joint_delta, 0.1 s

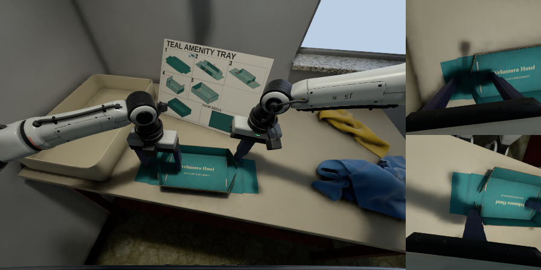R joints 101 35 -120 103 -83 56 -111, 447 -120 38, 2 17 -99, 10 98 17, 0. L joints 67 36 -82 104 71 -90 61, 427 138 14, 0 0 -100, -10 -99 0, 100. Torso joints 355. Base. Head 0 50. Camera 145 0 519, 64 0 -77, 0 -100 0

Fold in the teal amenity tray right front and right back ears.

R494526499543489445514500 L495497495494494505499501 B500500500
